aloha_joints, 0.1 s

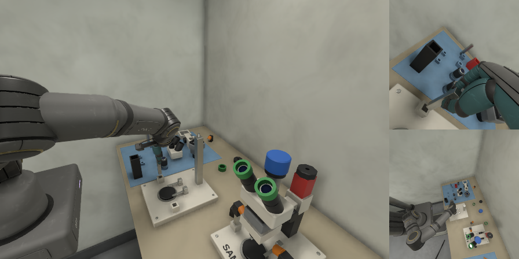R joints 61 58 74 112 -25 44 -69, 432 88 900, 0 1 -100, 8 100 1, 1, tips 13 30 104, 13 49 105, 5 38 53. Torso joints 551. Base. Camera 304 -458 1284, 40 80 -44, 89 -45 -1
[1.072, 1.013, 1.288, 1.957, -0.438, 0.767, -1.199, 0.01, 0.013, 0.030, 0.104, 0.013, 0.049, 0.105, 0.005, 0.038, 0.053, 0.551, 0.000, 0.000, 0.000]

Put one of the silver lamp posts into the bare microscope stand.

[1.049, 1.033, 1.263, 1.940, -0.452, 0.780, -1.219, 0.00, 0.014, 0.040, 0.101, 0.015, 0.039, 0.101, 0.005, 0.038, 0.053, 0.551, 0.000, 0.000, 0.000]
